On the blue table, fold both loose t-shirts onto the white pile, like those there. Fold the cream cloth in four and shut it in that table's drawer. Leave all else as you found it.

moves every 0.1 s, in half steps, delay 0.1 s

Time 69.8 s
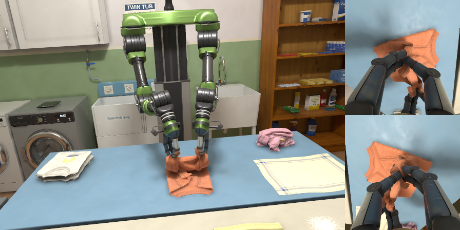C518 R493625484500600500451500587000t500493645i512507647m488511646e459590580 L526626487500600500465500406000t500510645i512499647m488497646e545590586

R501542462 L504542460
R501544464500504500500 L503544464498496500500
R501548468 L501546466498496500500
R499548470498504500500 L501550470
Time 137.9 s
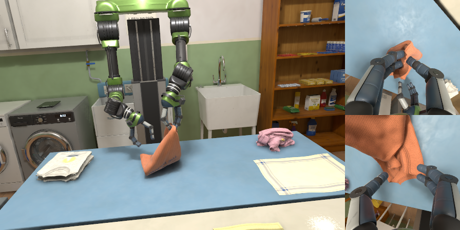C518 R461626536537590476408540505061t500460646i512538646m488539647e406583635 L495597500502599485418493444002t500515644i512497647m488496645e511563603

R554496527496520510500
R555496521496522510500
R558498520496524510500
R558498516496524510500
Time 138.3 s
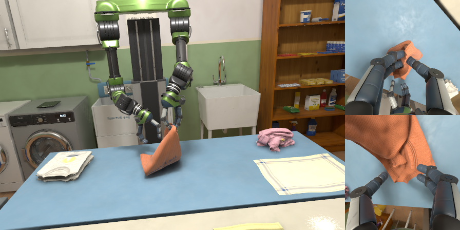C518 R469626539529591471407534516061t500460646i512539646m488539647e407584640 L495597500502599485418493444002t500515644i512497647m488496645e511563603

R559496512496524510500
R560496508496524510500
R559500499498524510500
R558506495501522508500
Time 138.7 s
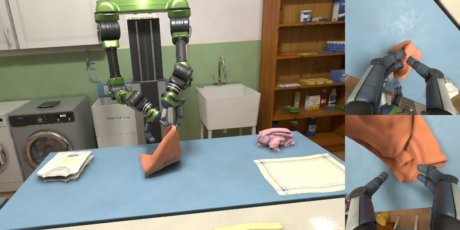C518 R478626540519592467408529528061t500460646i512539646m488539647e409584639 L495597500502599485418493444002t500515644i512497647m488496645e511563603

R557512489501522508500
R553516484501520508500
R548522479501520508500
R541524474501520506500
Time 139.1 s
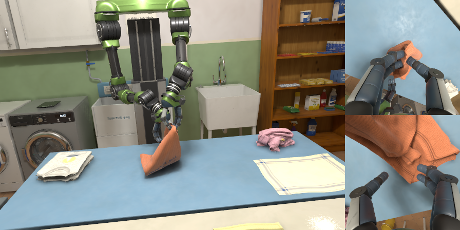C518 R487628538510593466411524539061t500460646i512539646m488539647e414582633 L495597500502599485418493444002t500515644i512497647m488496645e511563603

R529528468501520506500
R518532464501518504500
R506532461502514502500
R499530457500510500500
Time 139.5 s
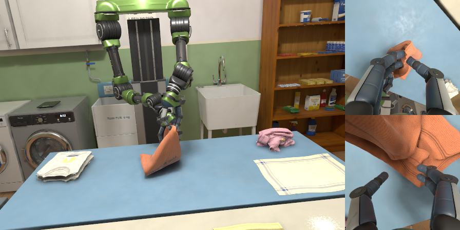C518 R492633533504594466415521549061t500460646i512539646m488539647e420580627 L495597500502599485418493444002t500515644i512497647m488496645e511563603

R494524461500508498500
R493520466
R494514475
R495512483
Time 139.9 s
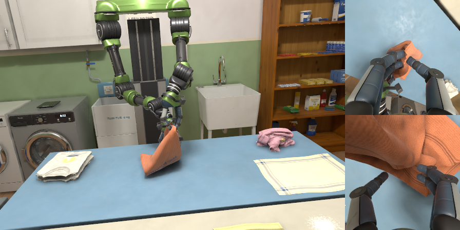C518 R491637526503594466417521552061t500460646i512539646m488539647e423579623 L495597500502599485418493444002t500515644i512497647m488496645e511563603

R496506489498502500500
hold
hold
hold
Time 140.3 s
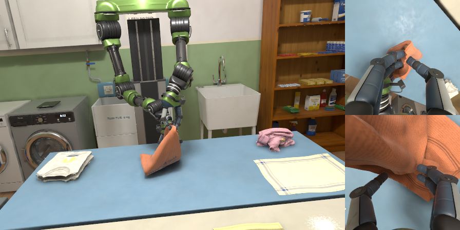C518 R490639524502594466418521553061t500460646i512539646m488539647e423578622 L495597500502599485418493444002t500515644i512497647m488496645e511563603

hold
R496498497
R491498490
R488498484
R487500482
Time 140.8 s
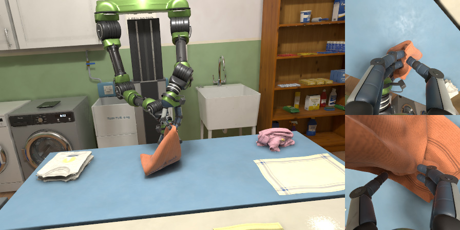C518 R490638523502594466418521553061t500460646i512539646m488539647e423578621 L495597500502599485418493444002t500515644i512497647m488496645e511563603

hold
hold
hold
hold
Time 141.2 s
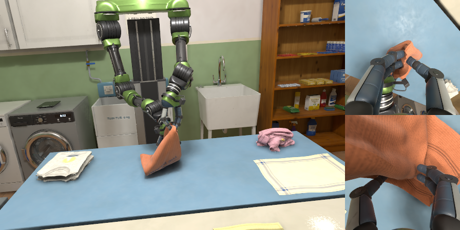C518 R488639521502594466418521553061t500460646i512539646m488539647e423578620 L495597500502599485418493444002t500515644i512497647m488496645e511563603

hold
Rt500504500i500496500m500496500
Rt500505500i500495500m500495500
hold
Rt500505500i500495500m500495500
Rt500505500i500495500m500495500
Rt500505500i500495500m500495500
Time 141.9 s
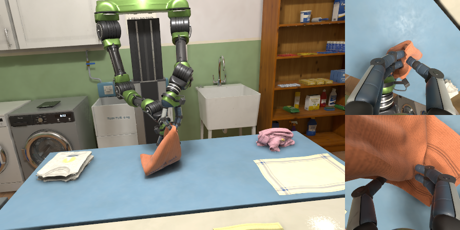C518 R488639521502594466418521553050t500466646i512533646m488533647e423578620 L495597500502599485418493444002t500515644i512497647m488496645e511563603

Rt500505500i500495500m500495500
Rt500505500i500495500m500495500
Rt500505500i500495500m500495500
Rt500505500i500495500m500495500
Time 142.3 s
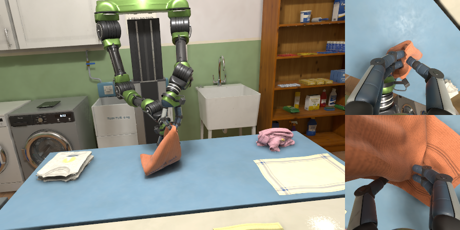C518 R488639521502594466418521553039t500472646i512527646m488528647e423578620 L495597500502599485418493444002t500515644i512497647m488496645e511563603

Rt500505500i500495500m500495500
Rt500505500i500495500m500495500
Rt500505500i500495500m500495500
Rt500505500i500496500m500495500
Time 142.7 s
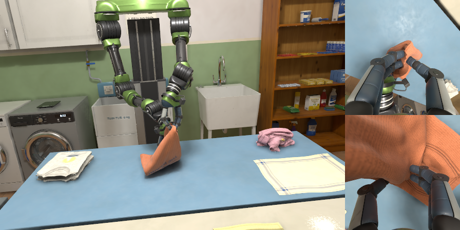C518 R488639521502594466418521553027t500478646i512522646m488522647e423578620 L495597500502599485418493444002t500515644i512497647m488496645e511563603

Rt500505500i500496500m500495500
Rt500505500i500496500m500495500
Rt500505500i500496500m500495500
Rt500505500i500495500m500494500
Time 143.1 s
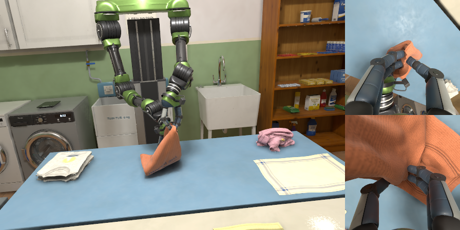C518 R488639521502594466418521553016t500483646i512517646m488517647e423578620 L495597500502599485418493444002t500515644i512497647m488496645e511563603

Rt500505500m500494500
Rt500505500i500495500m500494500
Rt500505500i500495500m500494500
Rt500505500i500495500m500494500
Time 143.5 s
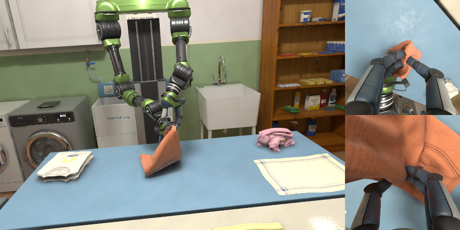C518 R488639521502594466418521553005t500489646i512513647m488510647e423578620 L495597500502599485418493444002t500515644i512497647m488496645e511563603

Rt500506500i500495500m500494500
Rt500506500i500495500m500494500
Rt500506499i500495500m500493499
Rt500506499i500494500
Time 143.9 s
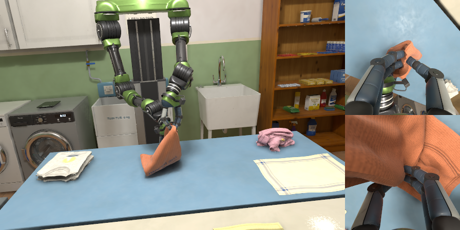C518 R488639521502594466418521553000t500493647i512508648m488506648e423578620 L495597500502599485418493444002t500515644i512497647m488496645e511563603

Rt500503498i500493499
Ri500492499m500496498
Rt500514493i500490495m500488494
Rt500524487i500483491m500480490
Rt500531481i500478487m500475486
hold
Ri500478487
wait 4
R491496503502496500500 L499498504
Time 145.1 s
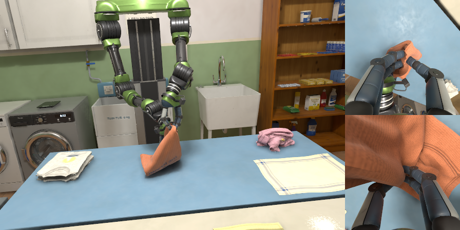C518 R488639521502594466418521553000t500494646i512506647m488504648e423578620 L495597500502599485418493444002t500515644i512497647m488496645e511563603

R481492505504492503500 L499502506
R468488507503486505500 L498506510
R458482509505482505500 L498510514
R452480508505478507500 L497512516
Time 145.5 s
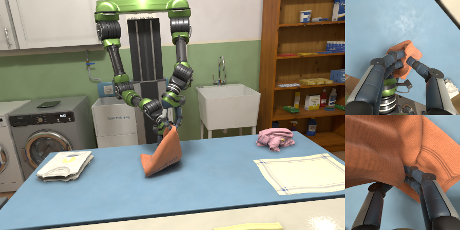C518 R485637522503595468414519548000t500494646i512506647m488503648e421579621 L495598501501599485418493444002t500515644i512497647m488496645e511563604

R450476508507476507500 L497514520
R448476506507476507500 L497516520
R448474506507476507500 L496518522
R449474504507476507500 L498518524
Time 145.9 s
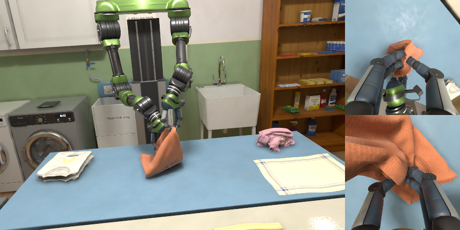C518 R476634523503596471408514537000t500494646i512506647m488503647e417579622 L495600504502599485418493444002t500515644i512497647m488496645e511566607

R451472504507476509500 L498520526
R453470502509476508500 L498520526500498502500
R453468502509478508500 L497520528502496502500
R454466499511480506500 L497524530
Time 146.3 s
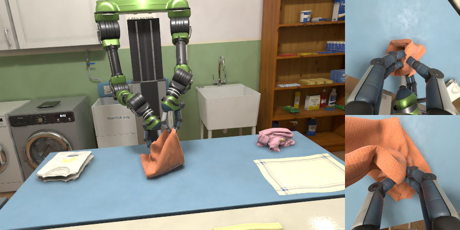C518 R469629523503597476404509525000t500494646i512505647m488503647e415579621 L495604508501599485418492443002t500515644i512497647m488496645e511568611

R454466497511482506500 L497524530504494501500
R454466495512482504500 L496526534504492501500
R455464493512484504500 L496526536504492501500
R457462489512484504500 L496526538504492501500
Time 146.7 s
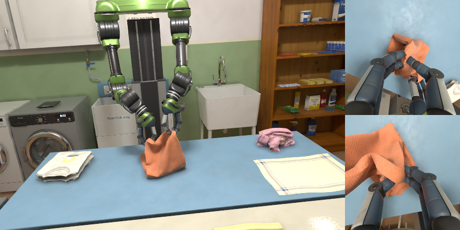C518 R462624522502598482401505516000t500494646i512505647m488503647e414578617 L494608512501599487420493440002t500515644i512497647m488496645e511571615

R460462487512484504500 L498526538504492501500
R465466488512486504500 L498524536
R471470489510488504500 L499520530504494503500
R479478493508492503500 L498516524
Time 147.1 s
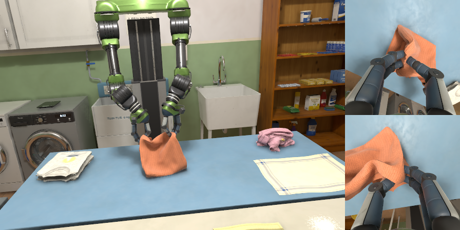C518 R456619520502599488400503508000t500494646i512505647m488503647e414576611 L494612518501599489423494437002t500515644i512497647m488496645e511574620

R485482495506494503500 L499512518502496500500
R490490498 L498506512
L499502508
R498496502
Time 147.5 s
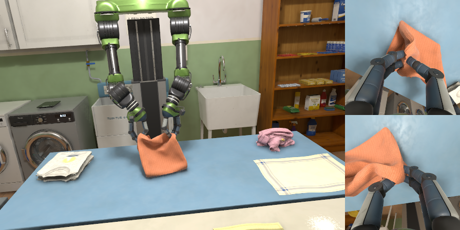C518 R454617519501600490400501505000t500494646i512505647m488503647e414575609 L494614520501600490424494435002t500515644i512497647m488496645e511575622

hold
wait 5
R501502508500498500500 L499502508500498500500
R499506516502498500500 L497508516500494502500
R502514527504496501500 L498516526502490502500
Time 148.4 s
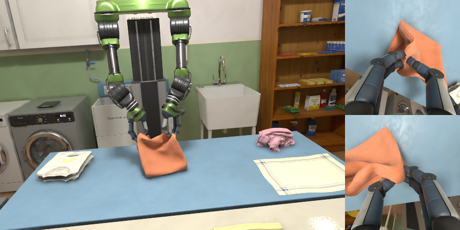C518 R454617520501600491400501505000t500494646i512505647m488503647e414575609 L493615521501600490425494435002t500515644i512497647m488496645e511575623

R501518533506494501500 L496522534502486502500
R502522537506494499500 L496528538504484501500
R502526539506492499500 L494530539504484501500
R502528539508492501500 L494532538504484501500
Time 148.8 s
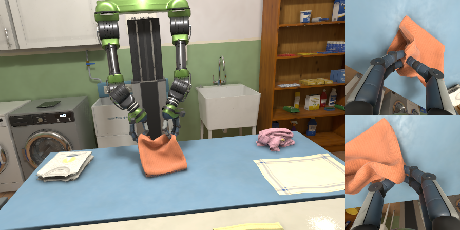C518 R454621525501600494400501502000t500495646i512505647m488503647e413577612 L493619526501600492430495429002t500515644i512497647m488495645e511578629

R500530536508492501500 L494534536502482502500
R500532535508492501500 L495536534502482502500
R501534533506494501500 L495538534504482503500
R501534531506492501500 L495540532504482501500
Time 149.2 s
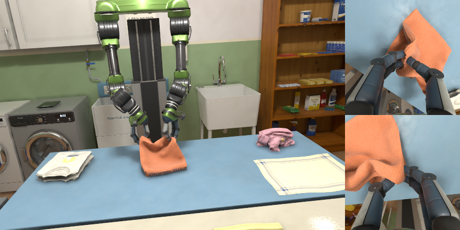C518 R454626531500600498400500497000t500495646i512505647m488503647e413578615 L492625531500600494437495422002t500515644i512497647m488496645e510580634

R499534528504492501500 L495540528504482501500
R500536526504492501500 L494542527504484501500
R498538526502492500500 L494542525504486501500
R498540524500492500500 L494542523504488501500
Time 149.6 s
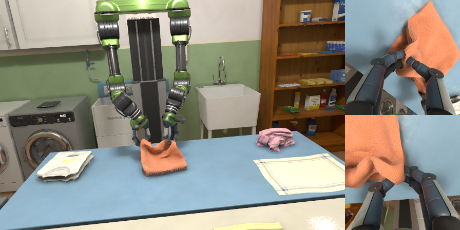C518 R454632535500600500400500493000t500495646i512505647m488503647e412579617 L491631535500600496445497417002t500515644i512497647m488496645e510581638

R498540522500492500500 L494544521504488501500
R499542520500492500500 L495544519504488501500
R499542518500492500500 L495544517504488501500
R499538516500492500500 L496538513502490500500
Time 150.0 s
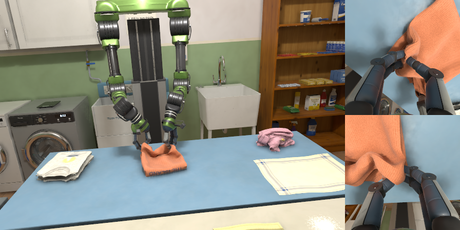C518 R454639538500600500401500489000t500495646i512505647m488503647e412579619 L490639538500600499450499413001t500515644i512497647m488495645e510581641

R498532512 L496534512502490500500
R498522510 L497526508
R499516508500496500500 L499520506
R499510504 L499512504500496500500
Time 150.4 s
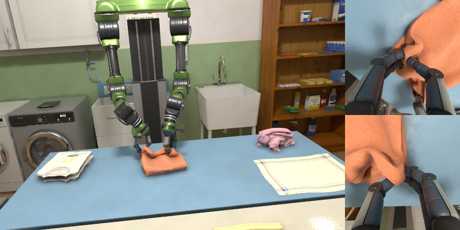C518 R453643539500600500401500486000t500495646i512505647m488503647e412580620 L490644540500600500454500411001t500515644i512497647m488495645e510581641

L499504504500498500500
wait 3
Rt500525485i500481490m500480489 L500500502t500479489i500519489m500515492
Rt500508493i500495495m500495495 Lt500492496i500502496m500500498
Rt500489499i500511499m500513499 Lt500508501i500482499m500483501
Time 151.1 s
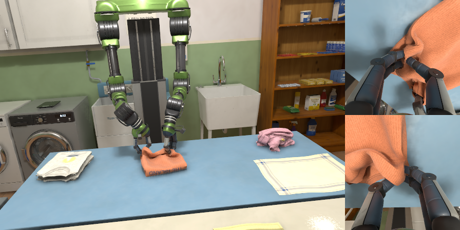C518 R453644539500600500401500485000t500494646i512506647m488503647e412579619 L490644540500600500455500411002t500515644i512497647m488495645e510582641

Rt500483500i500517500m500515500 Lt500515502i500482499m500478501
Rt500479501i500519500m500521500 Lt500517502i500476500m500477501
Rt500487501i500512500m500514500 Lt500511501i500484500m500487500
Rt500495500i500504500m500507500 Lt500504500i500492500m500495500
